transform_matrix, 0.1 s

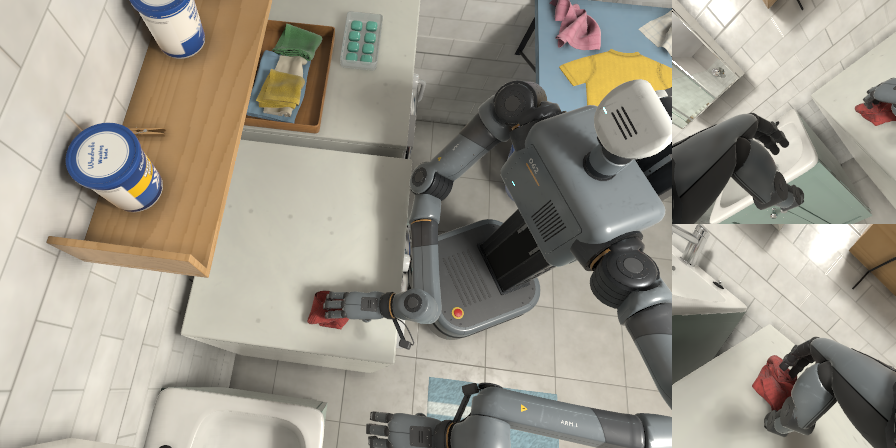R 615 50 884, 36 -18 -92, 83 -40 40, 62, tips 16 8 123, 27 86 124, 6 87 125, -16 86 121. L 607 319 1067, 18 -6 -98, -91 38 -19, 60, tips 16 -8 124, 27 -85 125, 6 -85 125, -16 -85 121. Base. Camera 692 213 2095, -11 -31 -94, -94 34 0
right matrix: 0.437 0.826 0.356 0.615 0.899 -0.399 -0.179 0.050 -0.006 0.399 -0.917 0.884; gripper: 0.062; thumb: 0.016 0.008 0.123; index: 0.027 0.086 0.124; middle: 0.006 0.087 0.125; ring: -0.016 0.086 0.121
left matrix: -0.384 -0.906 0.179 0.607 -0.923 0.379 -0.064 0.319 -0.010 -0.190 -0.982 1.067; gripper: 0.060; thumb: 0.016 -0.008 0.124; index: 0.027 -0.085 0.125; middle: 0.006 -0.085 0.125; ring: -0.016 -0.085 0.121
base: 0.000 0.000 0.000

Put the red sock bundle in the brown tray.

right matrix: 0.437 0.821 0.368 0.617 0.899 -0.397 -0.184 0.048 -0.005 0.411 -0.911 0.880; gripper: 0.044; thumb: 0.018 0.024 0.122; index: 0.026 0.076 0.124; middle: 0.006 0.081 0.124; ring: -0.015 0.080 0.121
left matrix: -0.384 -0.906 0.179 0.608 -0.923 0.379 -0.064 0.319 -0.010 -0.190 -0.982 1.066; index: 0.027 -0.084 0.125
